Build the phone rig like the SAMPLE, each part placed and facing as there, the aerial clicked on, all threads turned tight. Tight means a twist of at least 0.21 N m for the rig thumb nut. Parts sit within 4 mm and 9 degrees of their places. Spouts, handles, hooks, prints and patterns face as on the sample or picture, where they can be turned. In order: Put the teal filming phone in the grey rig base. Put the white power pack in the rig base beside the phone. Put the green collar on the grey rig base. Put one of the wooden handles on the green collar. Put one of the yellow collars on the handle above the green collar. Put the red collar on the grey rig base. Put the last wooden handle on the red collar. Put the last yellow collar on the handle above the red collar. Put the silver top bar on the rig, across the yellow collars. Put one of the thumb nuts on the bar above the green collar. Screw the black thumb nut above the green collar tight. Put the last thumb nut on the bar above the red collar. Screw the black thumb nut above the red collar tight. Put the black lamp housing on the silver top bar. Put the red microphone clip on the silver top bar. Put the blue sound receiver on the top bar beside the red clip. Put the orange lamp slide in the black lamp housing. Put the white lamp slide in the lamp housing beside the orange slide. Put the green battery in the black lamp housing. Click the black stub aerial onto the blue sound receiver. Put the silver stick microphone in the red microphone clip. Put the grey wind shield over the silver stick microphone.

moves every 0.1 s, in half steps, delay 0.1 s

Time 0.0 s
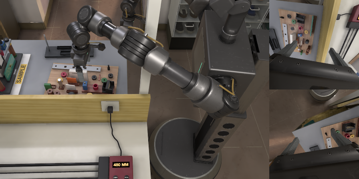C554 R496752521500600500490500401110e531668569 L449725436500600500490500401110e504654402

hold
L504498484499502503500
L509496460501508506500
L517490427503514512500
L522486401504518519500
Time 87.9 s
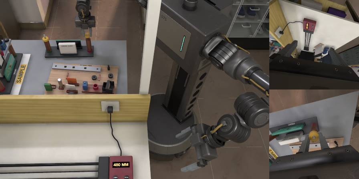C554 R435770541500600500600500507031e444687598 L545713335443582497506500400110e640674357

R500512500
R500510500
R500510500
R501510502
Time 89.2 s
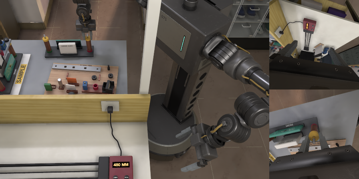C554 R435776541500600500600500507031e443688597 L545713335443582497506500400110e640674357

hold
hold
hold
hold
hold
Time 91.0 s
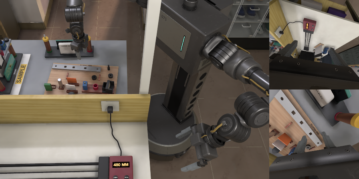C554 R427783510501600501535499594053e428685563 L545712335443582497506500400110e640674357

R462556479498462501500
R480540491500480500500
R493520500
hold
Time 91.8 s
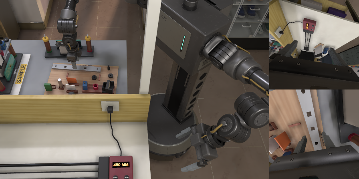C554 R419795504501600501505499600053e426693555 L545713335443582497506500400110e640674357

R500548500501500502500
R500536500501500502473
R500520500
R500506500
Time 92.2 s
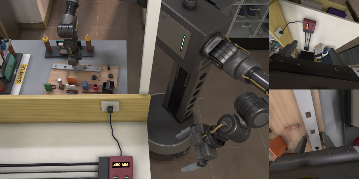C554 R419803504500600502505498600051e425699554 L544713335443582497506500400110e640674357

hold
R501498502
R500484500
R498462501
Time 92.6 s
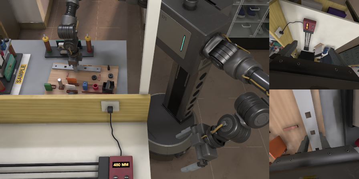C554 R419803504500600502505498600036e425700553 L545713335443582497506500400110e640674357

R497428507
R494402517500498500500
R485388537500496500500
R474388555500494500500
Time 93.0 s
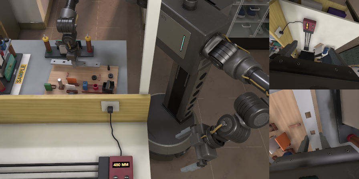C554 R418791506500600501505499600036e426693558 L544713335443582497506500400110e640674357

R465396574500494500500
R461406586499492498500e534448580
R456418594499490498500e537454578
R457428596500490500500e536472572
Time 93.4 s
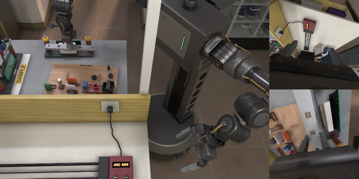C554 R412770519500600500500500600036e431683573 L544713335443582497506500400110e640674357

R461452586501492502500e529492560
R469480572500494500500e520502542
R478508546500496500500e510512524
R490522522e503516512
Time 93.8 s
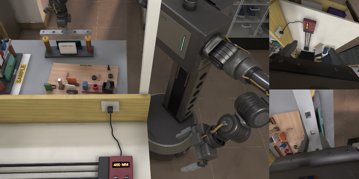C554 R404760537500600499494501600036e437680586 L545712335443582497506500400110e640674357

R496518505e499508503
hold
hold
hold
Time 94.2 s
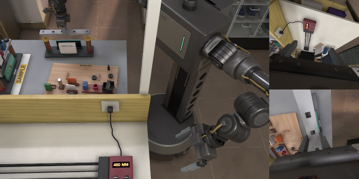C554 R403764539500600500493500600036e438682587 L544713335443582497506500400110e640674357

hold
R500500500
R502502499
R502504499
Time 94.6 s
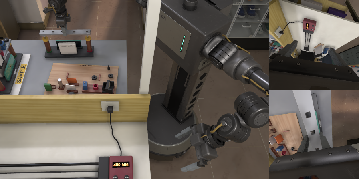C554 R403764539500600500493500600036e438682587 L544713335443582497506500400110e640674357

R502504499
R500506500
R500508500
R501510502
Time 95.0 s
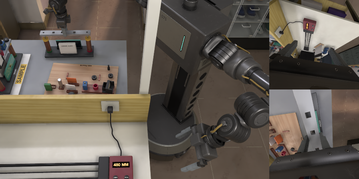C554 R403765539500600500493500600036e437682587 L544713335443582497506500400110e640674357

R500508500
R502508499
R502508499
R501510502
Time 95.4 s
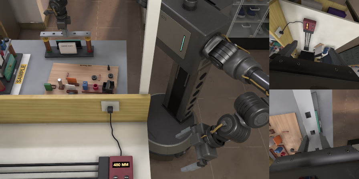C554 R403768539500600500493500600036e437683587 L544713335443582497506500400110e640674357

R501510502
R500510500
R500510500
R500508500
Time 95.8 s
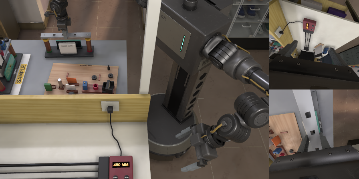C554 R403770539500600500493500600036e437684586 L544713335443582497506500400110e640674357

R500508500
R502510499
R502510499
R500506500
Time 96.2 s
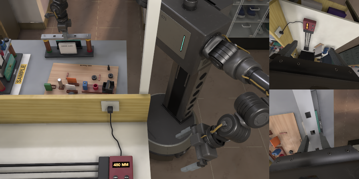C554 R403773539500600500493500600036e437685586 L544713335443582497506500400110e640674357

R500502500
hold
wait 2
R500500500500500500510
hold
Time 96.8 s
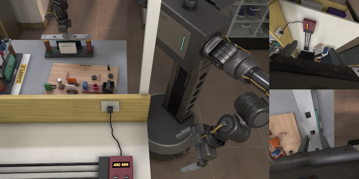C554 R403773539500600500493500600036e437686586 L545713335443582497506500400110e640674357

hold
hold
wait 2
R502488499
R503468498
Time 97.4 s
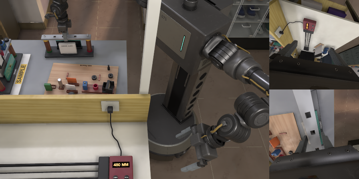C554 R403773539500600500493500600046e437686586 L545713335443582497506500400110e640674357

R514456485500498500500
R532462464
R552482439501496502500e490478471
R568502415500496500500
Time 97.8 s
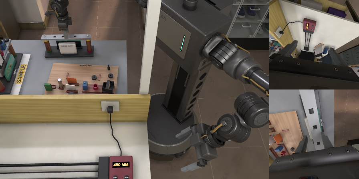C554 R406766536500600500493500600046e437683586 L545712335443582497506500400110e640674357

R578520405500496500500
R583534401499496498500
R583540404499494498500e470498411
R583540404499494498500
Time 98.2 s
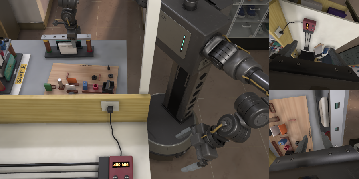C554 R421769518499600500490500599046e432681574 L545713335443582497506500400110e640674357

R581542405
R579550406499496498500
R573560412499496498500
R564568424500496500500e490540390
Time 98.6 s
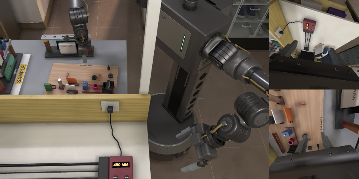C554 R437778499500600500487500599046e426683552 L545713335443582497506500400110e640674357

R548568444e496542411
R527558468499498498500e498538450
R512540488
R503518498
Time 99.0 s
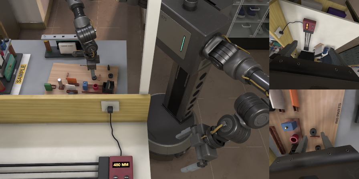C554 R447791486500600501485499599046e425691534 L545713335443582497506500400110e640674357

R501506502498500501500
hold
hold
R499522498
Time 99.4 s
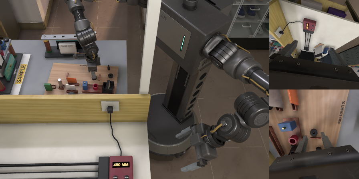C554 R447794486500600500484500599046e425693533 L544713335443582497506500400110e640674357

R499542498
R500550500
R500538500500500500476
R500522500
